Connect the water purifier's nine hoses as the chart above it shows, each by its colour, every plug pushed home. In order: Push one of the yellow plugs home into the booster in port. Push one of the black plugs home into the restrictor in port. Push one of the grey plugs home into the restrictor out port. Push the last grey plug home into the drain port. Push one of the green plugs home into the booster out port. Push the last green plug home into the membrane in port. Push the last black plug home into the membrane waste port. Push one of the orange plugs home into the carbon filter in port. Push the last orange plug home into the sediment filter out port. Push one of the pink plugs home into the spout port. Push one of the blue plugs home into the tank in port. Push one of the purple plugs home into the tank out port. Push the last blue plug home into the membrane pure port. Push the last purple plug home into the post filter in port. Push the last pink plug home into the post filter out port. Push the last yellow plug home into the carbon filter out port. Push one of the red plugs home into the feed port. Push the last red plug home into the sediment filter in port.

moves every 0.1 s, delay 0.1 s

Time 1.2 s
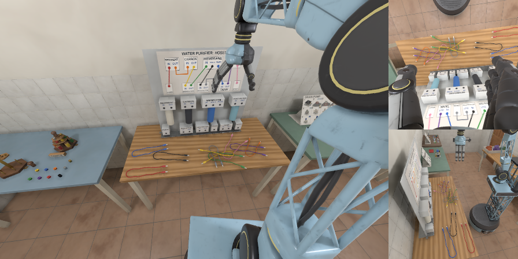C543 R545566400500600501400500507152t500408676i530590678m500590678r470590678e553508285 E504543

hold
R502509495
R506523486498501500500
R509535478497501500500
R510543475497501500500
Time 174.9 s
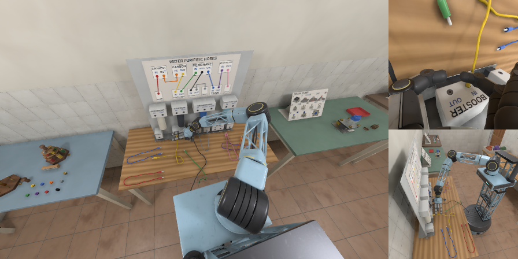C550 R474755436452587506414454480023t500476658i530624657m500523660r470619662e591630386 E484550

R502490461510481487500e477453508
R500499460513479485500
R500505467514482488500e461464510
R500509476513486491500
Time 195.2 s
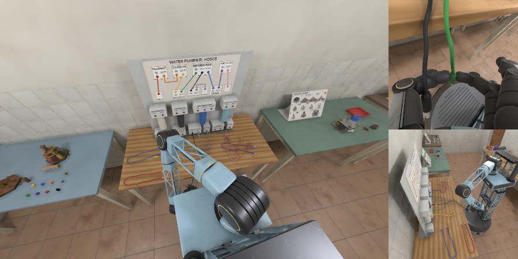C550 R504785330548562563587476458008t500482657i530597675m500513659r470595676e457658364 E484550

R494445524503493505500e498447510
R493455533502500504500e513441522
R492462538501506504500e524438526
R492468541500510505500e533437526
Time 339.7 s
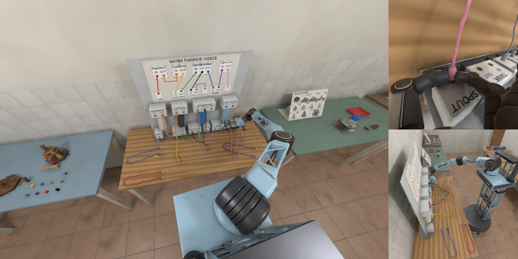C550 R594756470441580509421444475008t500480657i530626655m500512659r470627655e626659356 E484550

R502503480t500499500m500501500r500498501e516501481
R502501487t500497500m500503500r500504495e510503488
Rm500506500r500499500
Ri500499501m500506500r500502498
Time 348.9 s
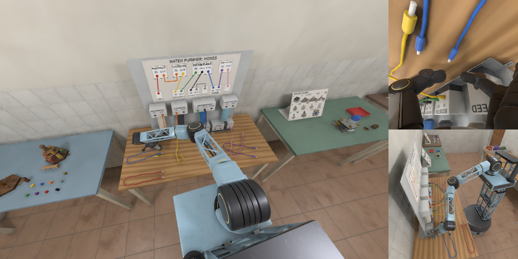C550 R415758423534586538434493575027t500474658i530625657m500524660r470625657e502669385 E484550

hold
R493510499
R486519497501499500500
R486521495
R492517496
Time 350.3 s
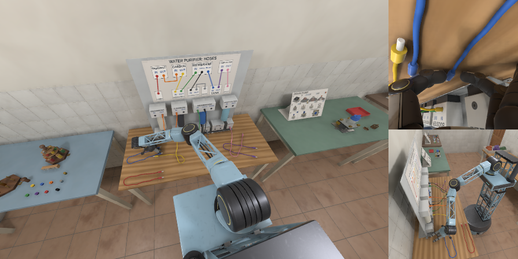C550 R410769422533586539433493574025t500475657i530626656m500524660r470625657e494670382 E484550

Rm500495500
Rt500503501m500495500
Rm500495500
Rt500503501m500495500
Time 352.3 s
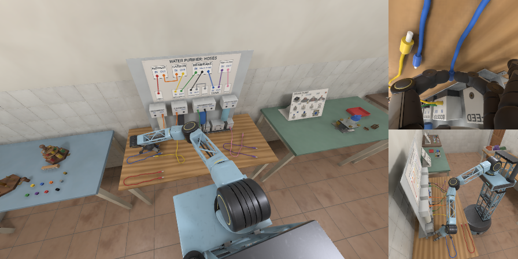C550 R408762420533586539433492574007t500480658i530614665m500511660r470598674e495667384 E484550

R492475496499501499500t500511494i500492505m500485491r500494503e495489501
R491475495t500509495i500492505m500488493r500496502
R490474494498501500500i500492505r500499500
R486469492498502500500i500492504r500501499
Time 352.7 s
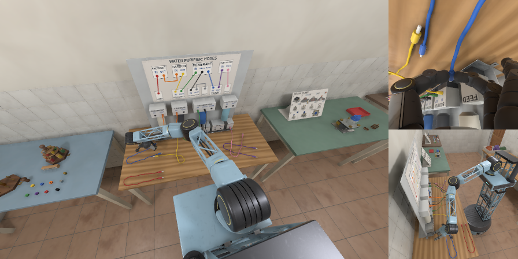C550 R405751418534586538434493574007t500480658i530604671m500511660r470592677e493662384 E484550

R482462490498502500500i500492504r500502499
R478456488498502500500t500510494i500494503m500487492e479466499
R476454487497502500500m500487493e473456497
R475452487497503500500t500512493m500484491e472450494
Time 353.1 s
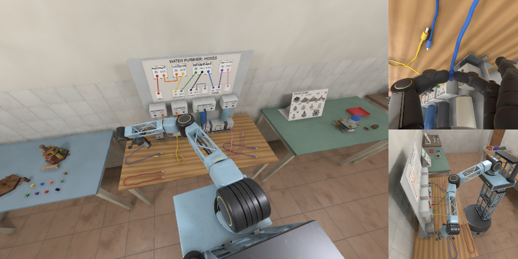C550 R396733413534588534436496576007t500480658i530596676m500511660r470594676e487651385 E484550

R475451487497503500500t500513492m500482489e473454491
R477451487497503501500t500515491m500479487e478457491
R479450487496503502500i500499500m500480487
R483449488496503502500t500513492m500482489r500499501e487455491
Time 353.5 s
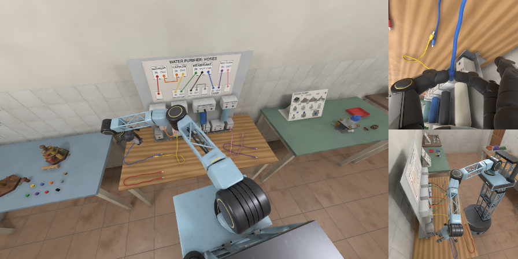C550 R387715408535589530438498579007t500480658i530595676m500511660r470594676e476631382 E484550

R485447489496503503500
R488446489496503504500t500515491m500479487e494457493
R491446490496504504500t500516489i500501500m500477484r500500499e499461494
R493445491496504504500t500518488m500474481r500501499
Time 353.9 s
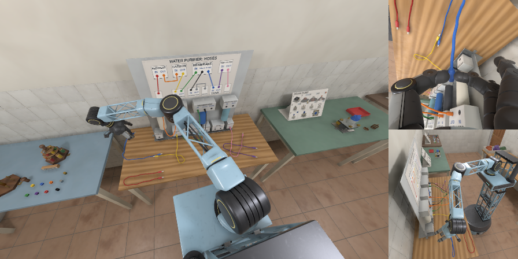C550 R379689402531592523442499582007t500481658i530594676m500511661r470593677e472612378 E484550

R495445490496503505500t500517489m500476483r500501500e504463495
R498446492497503504500m500475483r500501500e506460493
R501446493497503504500t500518488m500474481e509465495
R504447493497502503500t500517489i500499500m500475483r500499500e513471497
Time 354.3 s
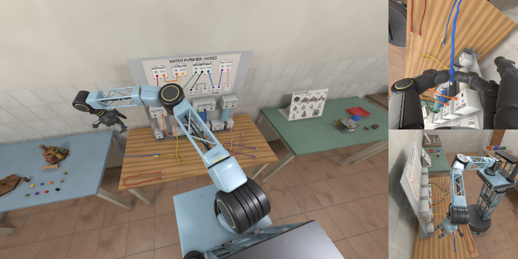C550 R377665398526595517446500584007t500481658i530595676m500511661r470595677e474595376 E484550

R508446495498501503500t500514491i500498501m500480487r500498500e514472498
R512445495498501502500t500515490i500499500m500477485r500499500e515473498
R514445495498501502500t500517489m500475483r500501500e516473497
R515446496t500518488i500501500m500474482e516474496
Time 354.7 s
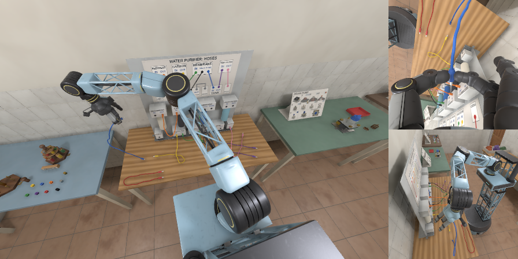C550 R381642395522597514447499585007t500481658i530593677m500511661r470593677e480582375 E484550

R516447496498500501500t500520488m500472481e515474495
R516447496498500501500i500501500e514475494
R515449496499500501500e512476493
R513456497499500501500e511471488
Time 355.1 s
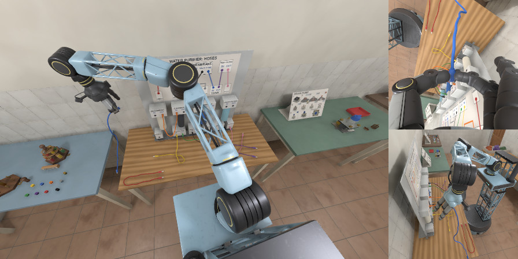C550 R388618393519597512447500585006t500482658i530595677m500512662r470594677e487570372 E484550

R510466498m500470478e508468483
R506480498t500517488m500471480e504478487
Rt500514490i500497501m500476484r500497501
Rt500511493i500496501m500481489r500495502
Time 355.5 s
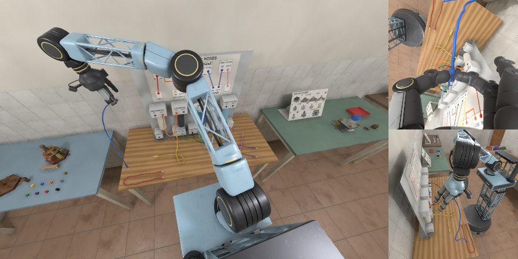C550 R391606392518598512447499585006t500482658i530594677m500512662r470594677e491559367 E484550

Rt500509494i500497501m500484491r500497501
Ri500500499r500500499
Ri500502499r500502499
hold
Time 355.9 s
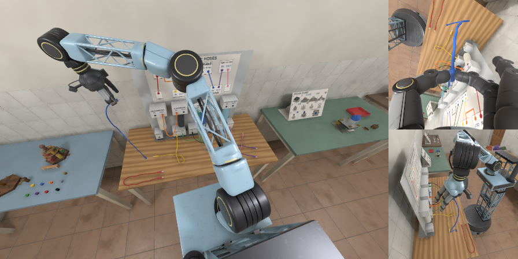C550 R391606392518598512447500585006t500482658i530591677m500512662r470591677e491559367 E484550

R500499499
Ri500502500m500484490r500501500
hold
hold
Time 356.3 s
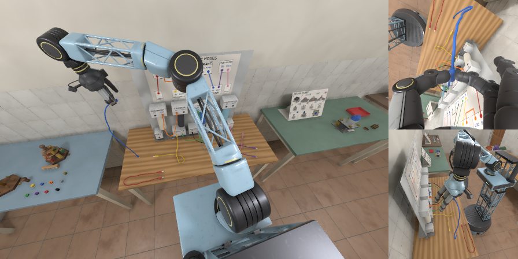C550 R391606391518598512447500585006t500482658i530594677m500512662r470593677e491558367 E484550

hold
hold
hold
hold
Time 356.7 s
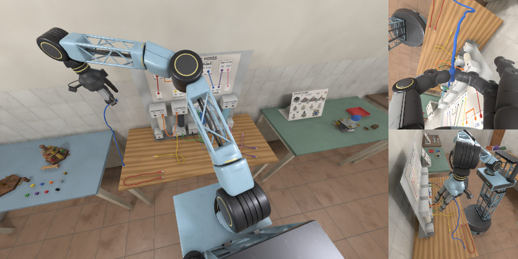C550 R391606391518598512447500585006t500482658i530595677m500512662r470594677e491558367 E484550

hold
hold
hold
hold
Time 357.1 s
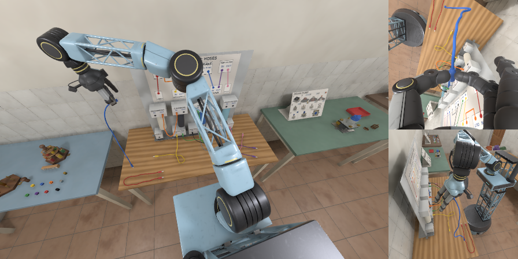C550 R391606391518598512447500585006t500482658i530594677m500512662r470594677e491558367 E484550

hold
hold
hold
hold
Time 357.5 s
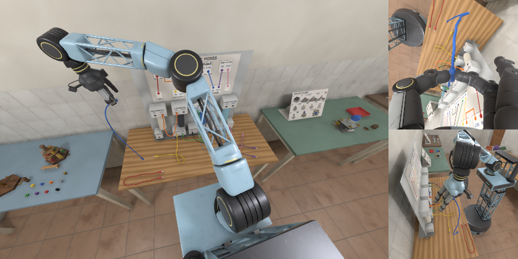C550 R391606391518598512447500585006t500482658i530594677m500512662r470594677e491558367 E484550

hold
hold
hold
hold
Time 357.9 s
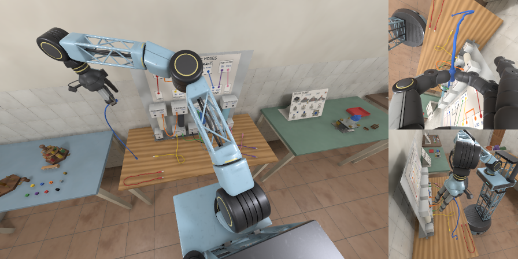C550 R391606391518598512447500585006t500482658i530594677m500512662r470594677e491558367 E484550

hold
hold
hold
hold
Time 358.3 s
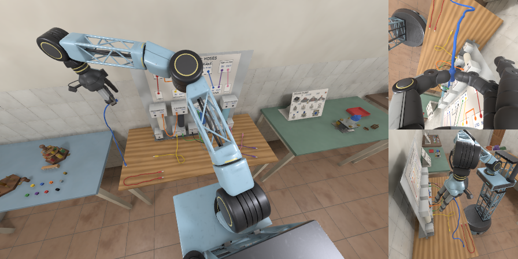C550 R391606391518598512447500585006t500482658i530594677m500512662r470594677e491558367 E484550

hold
hold
hold
hold
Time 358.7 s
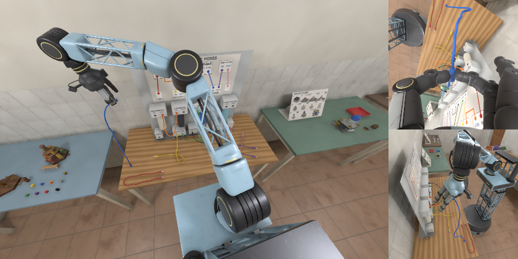C550 R391606391518598512447500585006t500482658i530594677m500512662r470594677e491558367 E484550

hold
hold
hold
hold
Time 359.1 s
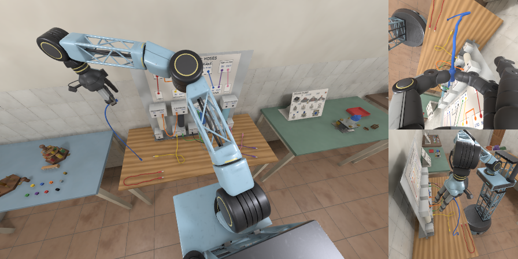C550 R391606391518598512447500585006t500482658i530594677m500512662r470594677e491558367 E484550

hold
hold
hold
hold
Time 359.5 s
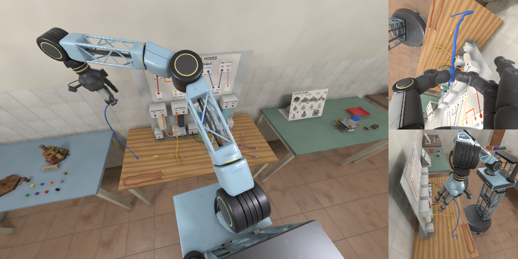C550 R391606391518598512447500585006t500482658i530594677m500512662r470594677e491558367 E484550

hold
Rt500509495m500483489r500501499
hold
hold
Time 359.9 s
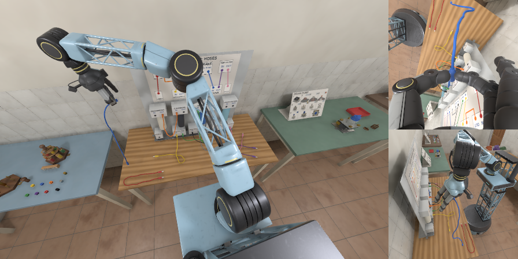C550 R391606391518598512447500585006t500482658i530594677m500512662r470594677e491558367 E484550

hold
hold
hold
hold
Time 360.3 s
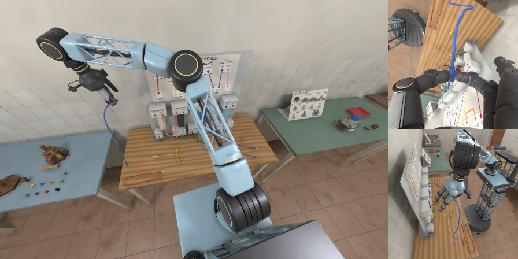C550 R391606391518598512447500585006t500482658i530594677m500512662r470595676e491558367 E484550

hold
hold
hold
hold
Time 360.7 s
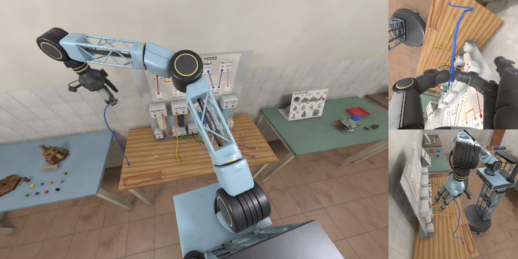C550 R391606391518598512447500585006t500482659i530594677m500512662r470595676e491558367 E484550

hold
hold
hold
hold
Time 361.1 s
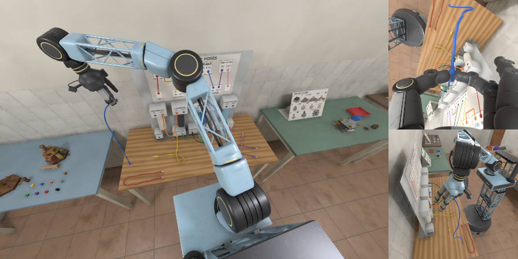C550 R391606391518598512447500585006t500482659i530594677m500512662r470595676e491558367 E484550

hold
hold
hold
hold
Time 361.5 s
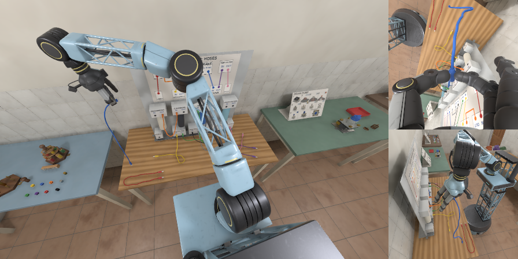C550 R391606391518598512447500585006t500482659i530594677m500512662r470595676e491558367 E484550

hold
hold
hold
hold
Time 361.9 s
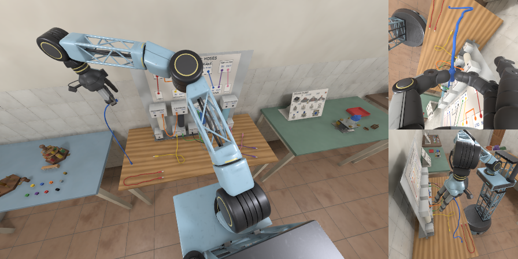C550 R391606391518598512447500585006t500482659i530594677m500512662r470595676e491558367 E484550

hold
hold
hold
hold
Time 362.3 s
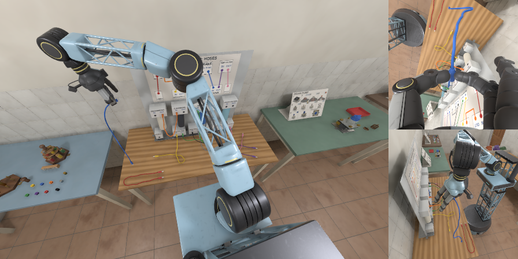C550 R391606391518598512447500585006t500482659i530594677m500512662r470595676e491558367 E484550

hold
hold
hold
hold
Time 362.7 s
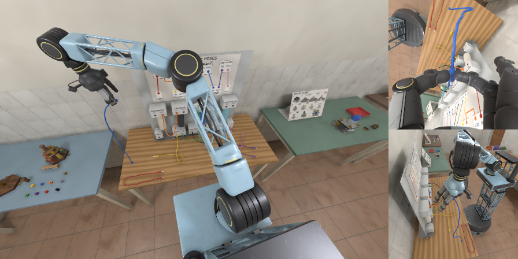C550 R391606391518598512447500585006t500482659i530594677m500512662r470595676e491558367 E484550

hold
hold
hold
hold
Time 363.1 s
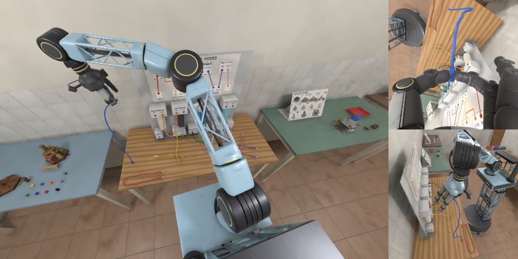C550 R391606391518598512447500585006t500482659i530594677m500512662r470595676e491558367 E484550

hold
hold
hold
hold
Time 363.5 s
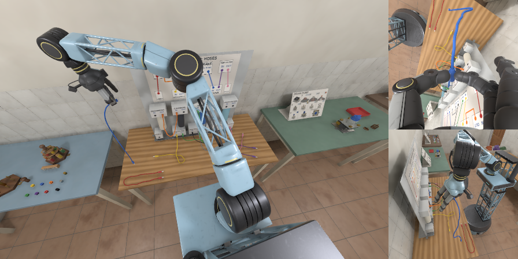C550 R391606391518598512447500585006t500482659i530594677m500512662r470595676e491558367 E484550

hold
hold
hold
hold
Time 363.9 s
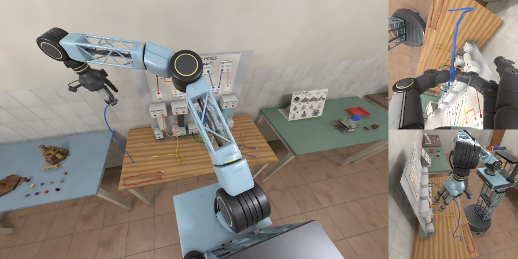C550 R391606391518598512447500585006t500482659i530594677m500512662r470595676e491558367 E484550

hold
hold
hold
hold
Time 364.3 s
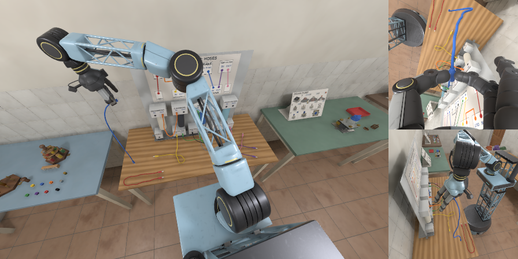C550 R391606391518598512447500585006t500482659i530594677m500512662r470595676e491558367 E484550

hold
hold
hold
R516501498499500501500e519484497
R533502496e537468492
